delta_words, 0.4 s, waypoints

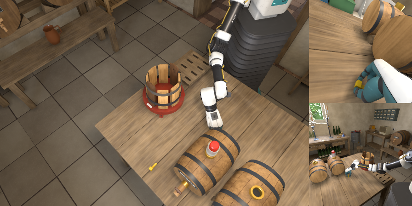R 298 1134 525, 17 98 3, 21 0 -98, 9, tips 15 29 124, 16 61 126, 7 45 63, -10 43 56, -22 41 51. Base. Camera 1909, -4 85 52, 100 5 0

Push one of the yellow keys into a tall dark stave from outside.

R right 0 open 9t500495500i500508499m500498509r500498508l501498507 B500500500
